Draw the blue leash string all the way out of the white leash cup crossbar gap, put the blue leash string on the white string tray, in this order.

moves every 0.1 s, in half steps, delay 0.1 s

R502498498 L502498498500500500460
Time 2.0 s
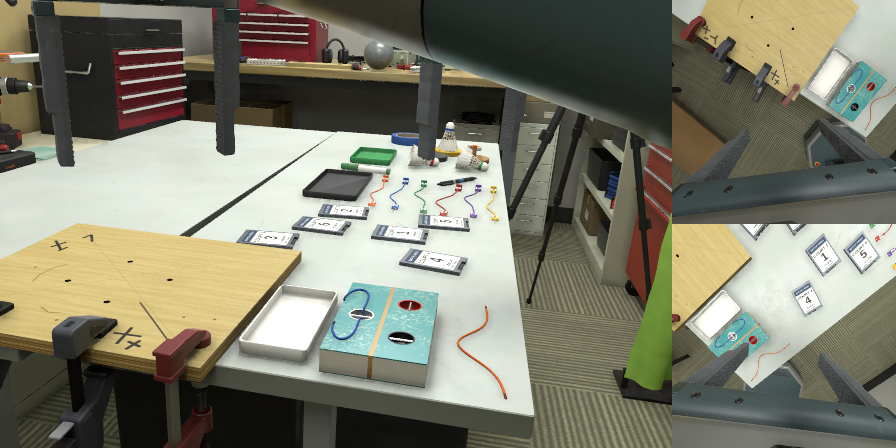C519 R544545454500600500588500547128e628488451 L458535388500600500588500548128e455480303

R508498501 L511502506500502500460
R513498505 L524508515500506500460
R528498511 L543516532500514500460
R543498520 L562526548500520500460
R560498530 L580536564500526500460
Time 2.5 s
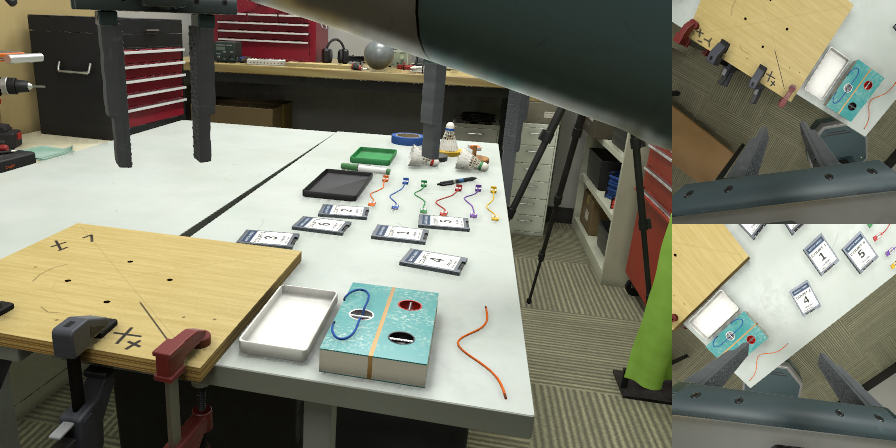C519 R546545455500600500588500547128e630488452 L461537391500600500590500544048e456481306

R573498536 L592544572500530500500e515502584
R580498540 L599550578500532500500e519502593
R584498542 L601554580502534500500e522508598
R582498540 L601556580502534500500e526512601
R576498537 L599560580502534500500e530516601
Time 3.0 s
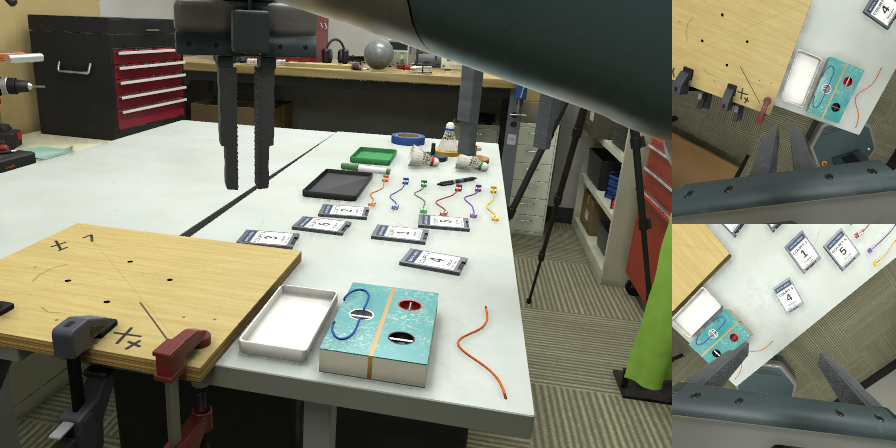C519 R561545464500600500588500547128e646489456 L481547407500600500598500522019e459481325

R562498530 L597564577502534500500
R547498523 L596568575502534500500
R530498514 L594574573502534500500
L591580570500534498500
L583584565500534498500
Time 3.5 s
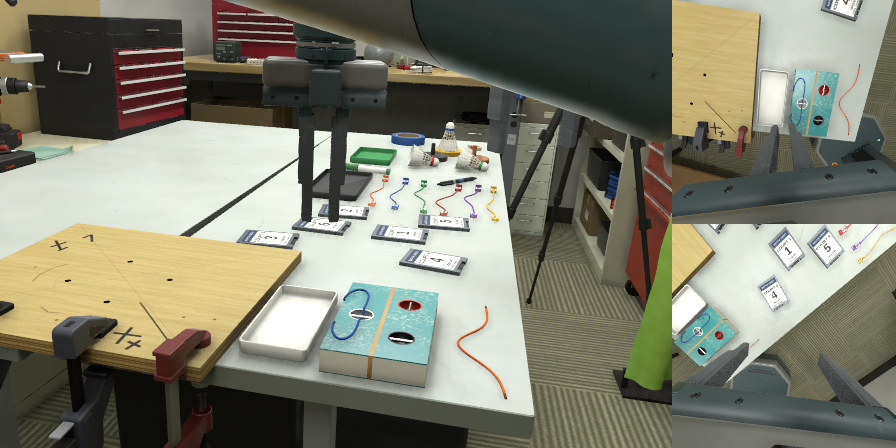C519 R570545468500600500588500547128e653489457 L497560421499600500600501501019e464485341

L572586558502532498500e540546581
L559582546502528500500
L545574533502524500500
L530560522502518500500
L520546514502512500500
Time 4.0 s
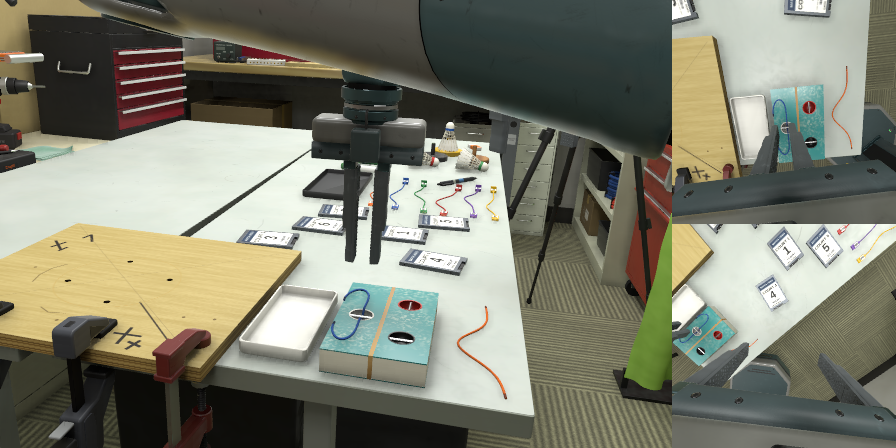C519 R570545468500600500588500547128e654489458 L510577432500600500598500480019e472495357

L511530506502508500500
L506514503
hold
hold
hold
hold
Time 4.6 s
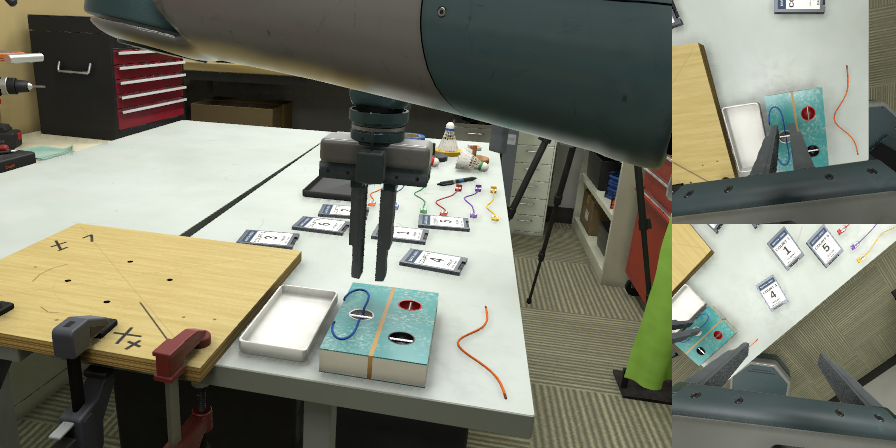C519 R570545468500600500588500547128e654489458 L511581433500600500597500477019e473497359

hold
hold
R503496496 L501496496
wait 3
L502498498
hold
hold
L500508498
L500524500
L498540500498498500500
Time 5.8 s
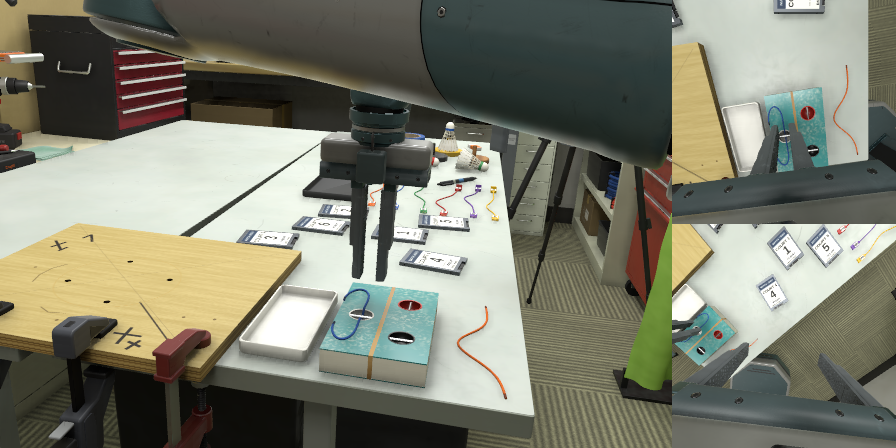C519 R571544468500600500588500547128e654489457 L512582433500600500597500477019e473497358

L498546500
L498542500
L500534498
L502522498
hold
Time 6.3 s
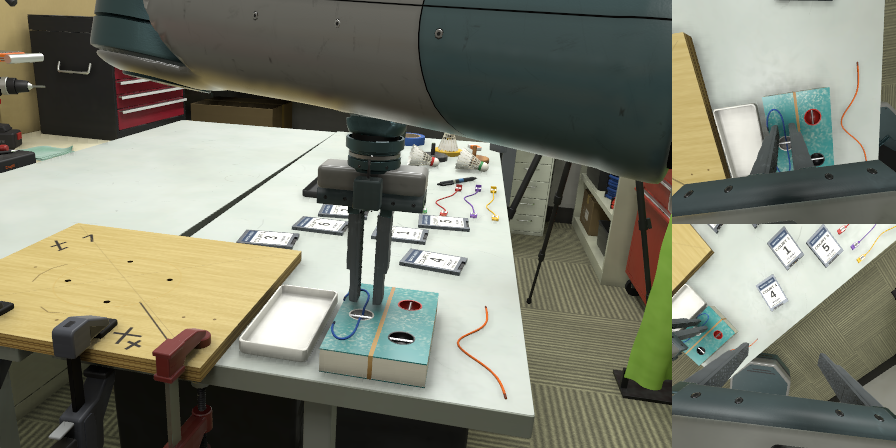C519 R571544468500600500588500547128e654489458 L511590433500600499597500478019e473502359

hold
L500500498
hold
hold
L500498498500500500481
hold
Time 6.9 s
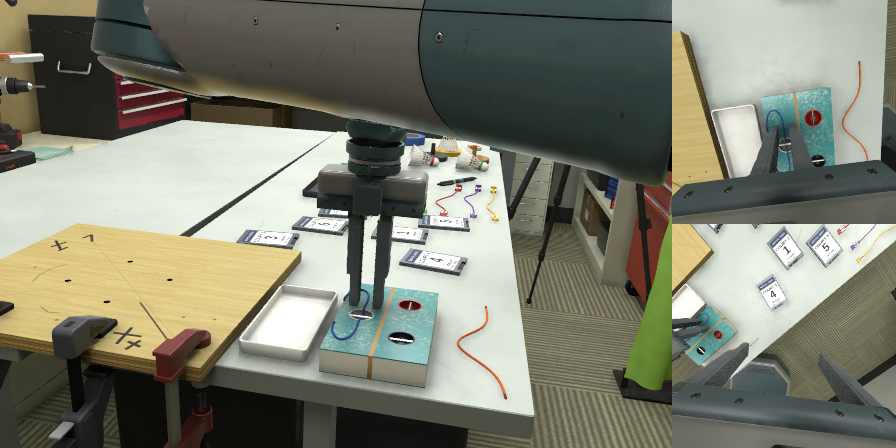C519 R571544468500600500588500547128e654489458 L511591433500600500597500478019e473503360

hold
hold
L502498500
L502486509e508490510
L502472521
L504452535
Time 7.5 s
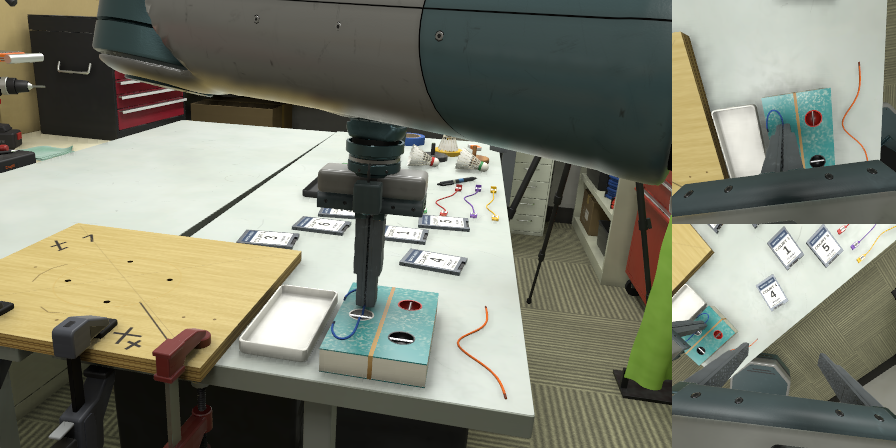C519 R571544468500600500588500547128e654489458 L511590434500600499597500477001e474502360

L504436543
L503424551
L504420554
L504418556
L504418554e542464538
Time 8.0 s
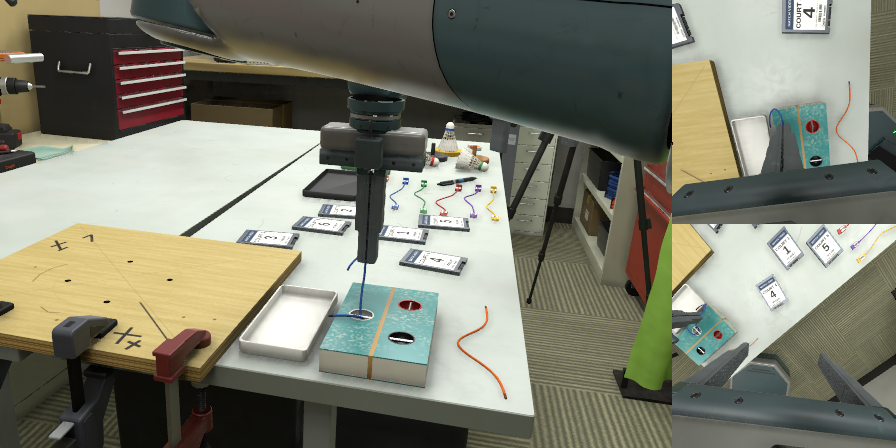C519 R571544468500600500588500547128e654489458 L511578443500600499597500478001e478497365

L495420546
L483424535
L462448505502498500500
L442476475
L425500447
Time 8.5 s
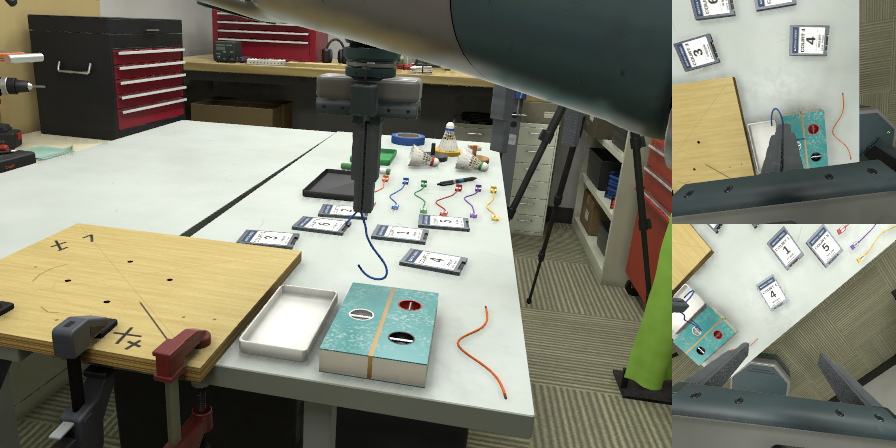C519 R571544468500600500588500547128e654489458 L508564450500600499598500478001e483491370

L417512433e442508432
L423518433e447506435
L432516438
L448512452
L462510464
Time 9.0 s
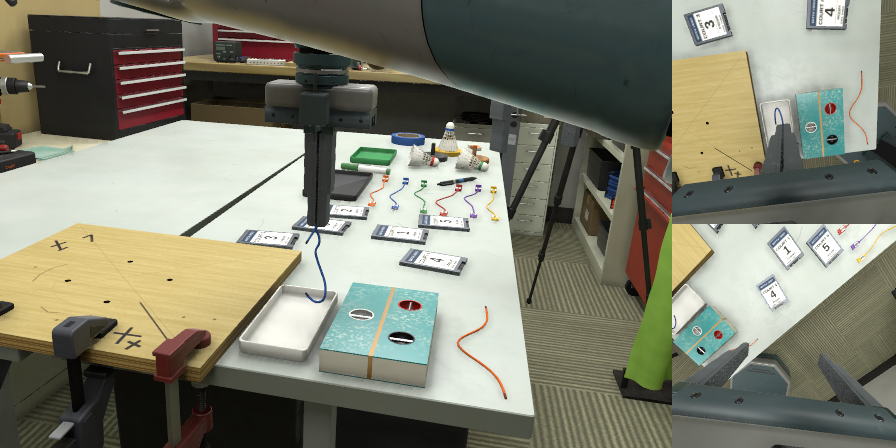C519 R571544468500600500588500547128e654489458 L492567438500600500598500478001e471491355

L478506477
hold
hold
hold
hold
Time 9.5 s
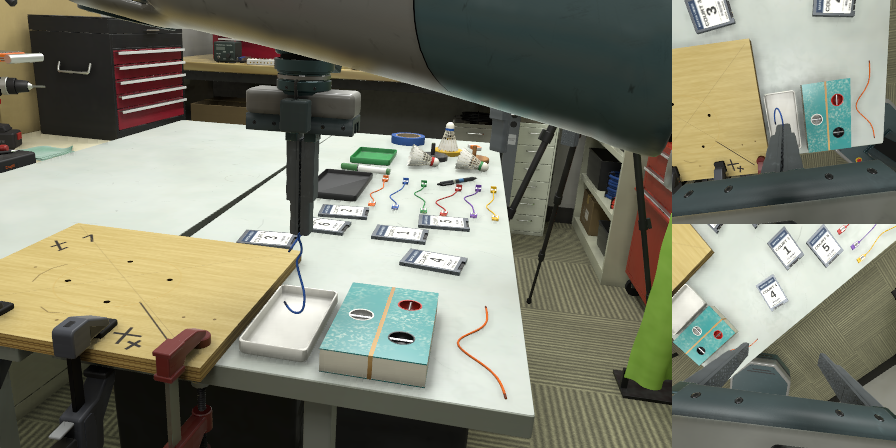C519 R571544468500600500588500547128e654489458 L489568435500600500598500478001e469492352

hold
hold
hold
hold
hold
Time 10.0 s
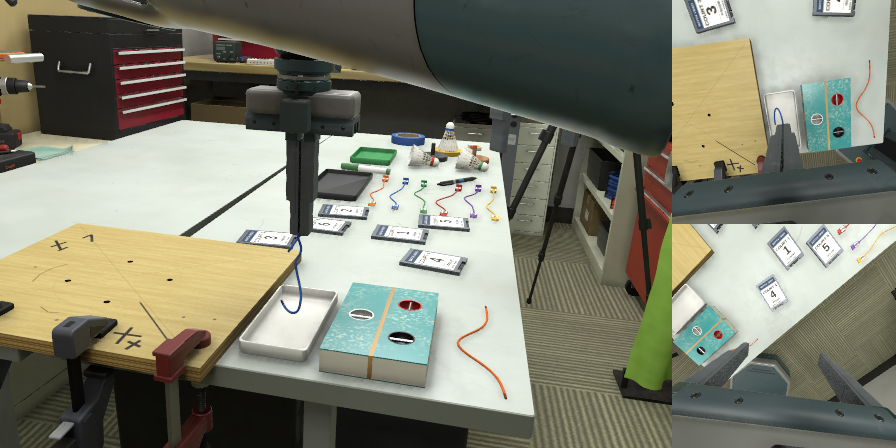C519 R571544468500600500588500547128e654489458 L489568435500600500598500478001e469492352

hold
hold
L502514500
L502532502
L503558505
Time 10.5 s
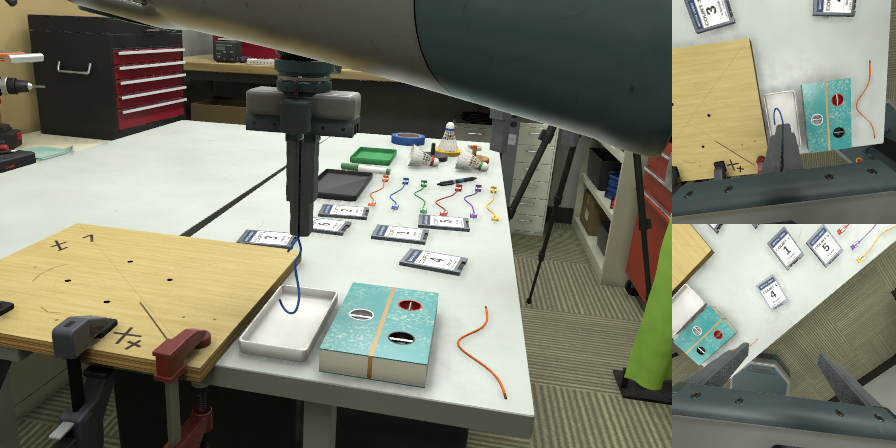C519 R571544468500600500588500547128e654489458 L489569435500600500598500478001e469492352

L504574509
L504582511
L504582511e510542520
L504578509e512542523
L505572507
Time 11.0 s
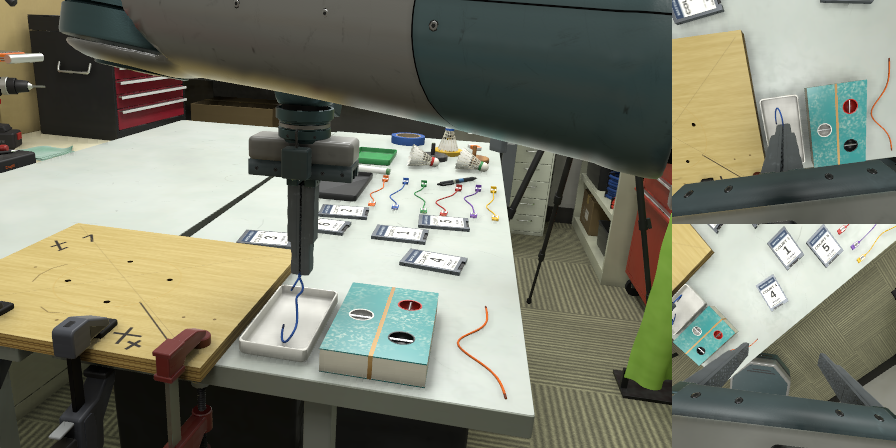C519 R570544468500600500588500547128e654489458 L490584437500600500598500478001e470500355

L503562507
L503550507
L504538503
L502526500
L502516500
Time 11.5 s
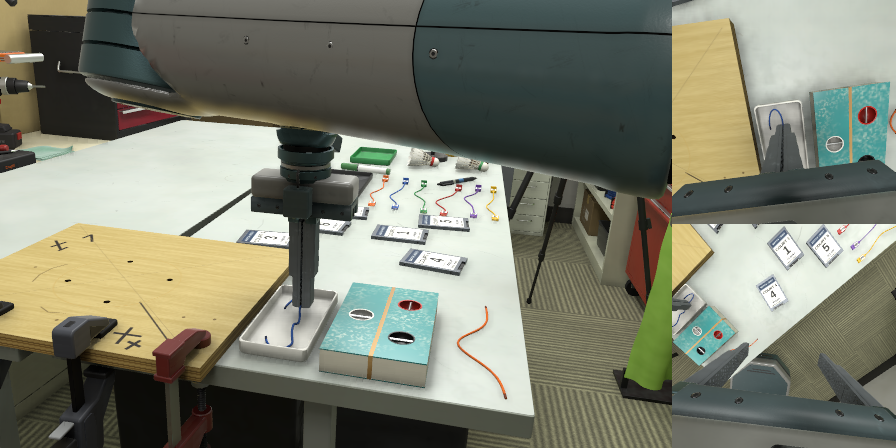C519 R571544468500600500588500547128e654489457 L490595439500600500598500478001e471506358

L502508500502500500500
hold
L500498498
hold
hold
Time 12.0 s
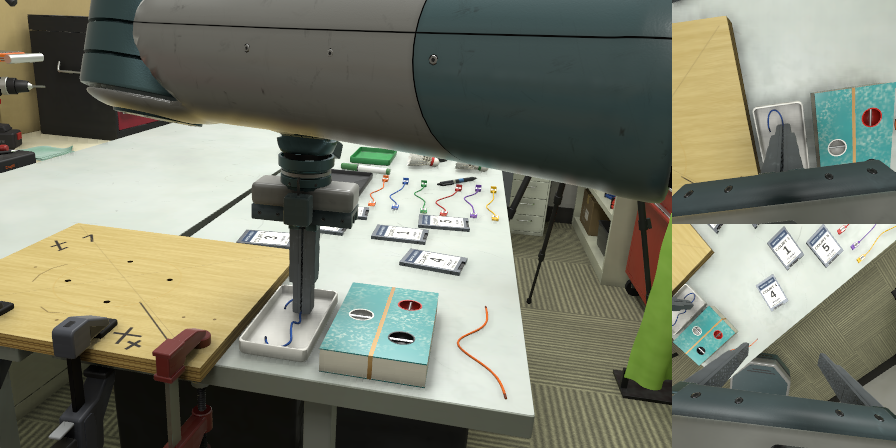C519 R571544468500600500588500547128e654489457 L490597439500600500598500478001e472508358

L502496498500500500519
hold
L502498498
hold
L500496498
L500480498
L500456498
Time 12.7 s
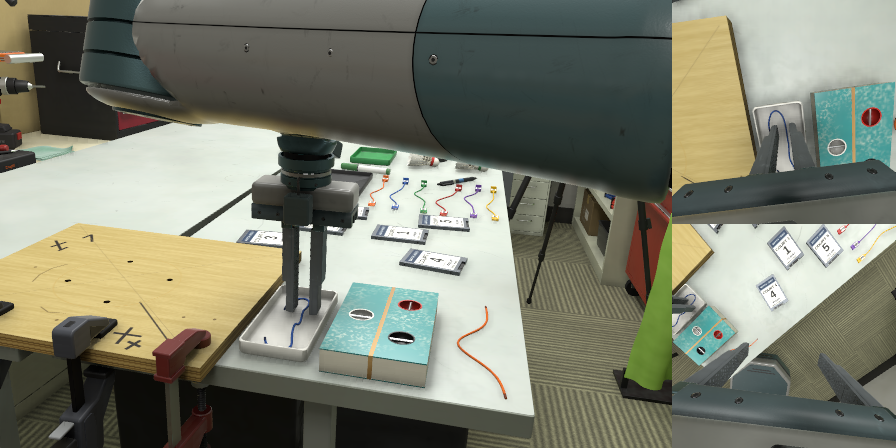C519 R571544468500600500588500547128e654489457 L490597439500600500598500478020e471508358

L500424500e502458500
L502400498
L502386498
L502386498
L500404498
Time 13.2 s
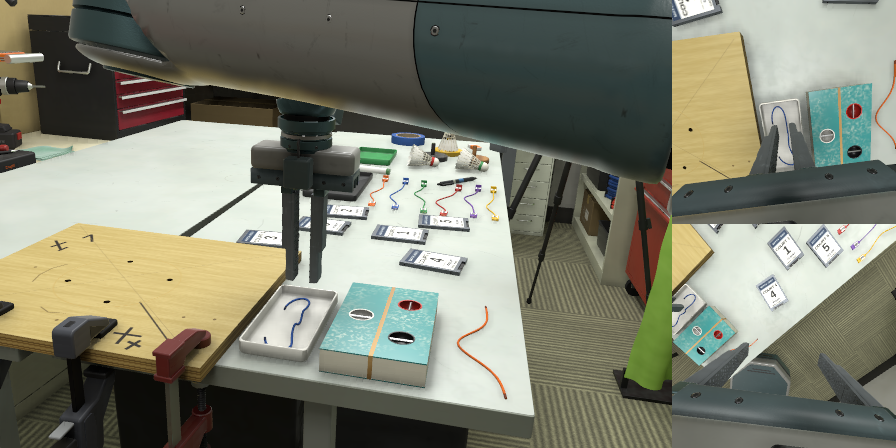C519 R571544468500600500588500547128e654489457 L490583439500600501598500478020e471500356

L500428498
L500456498
hold
hold
hold
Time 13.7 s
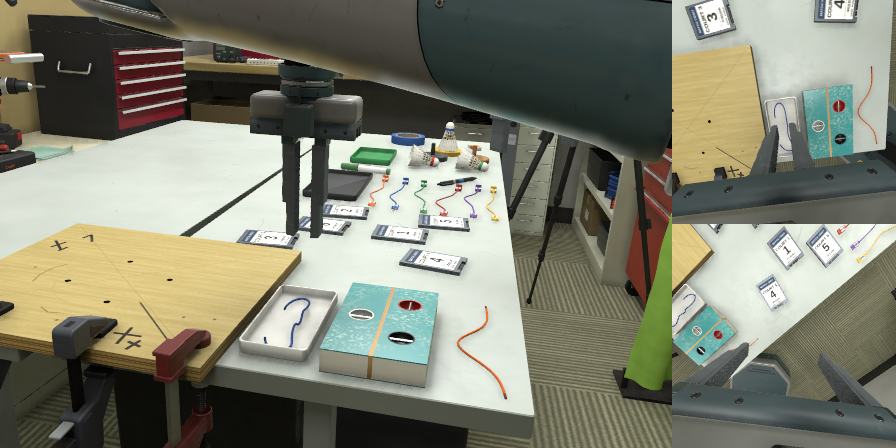C519 R571544468500600500588500547128e654489457 L490569439500600501598500478020e471494355

hold
hold
hold
hold
L502498498
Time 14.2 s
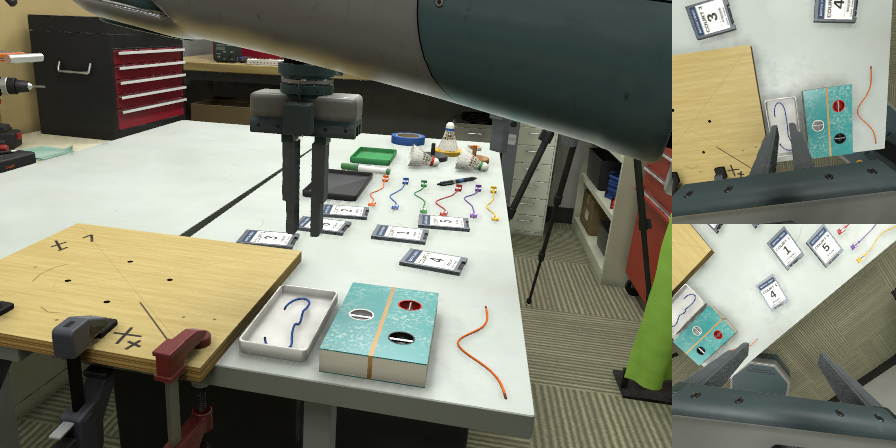C519 R571544468500600500588500547128e654489457 L490569439500600500598500478020e471494355

hold
hold
hold
hold
hold
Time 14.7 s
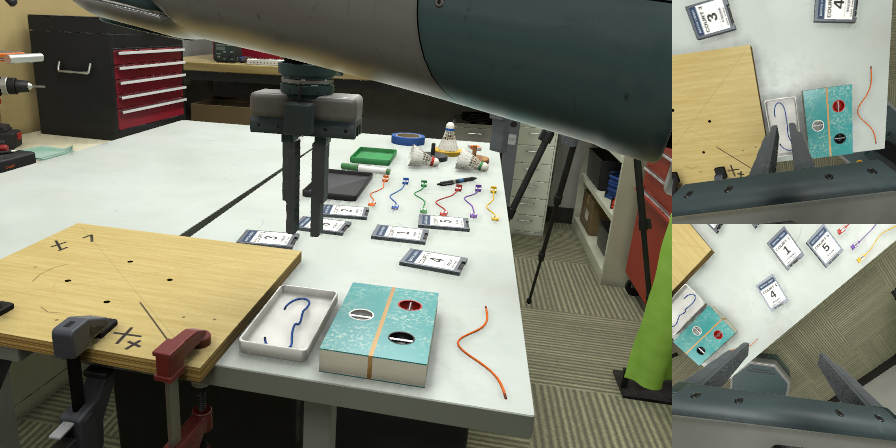C519 R571544468500600500588500547128e654489457 L490569439500600500598500478020e471494355

done
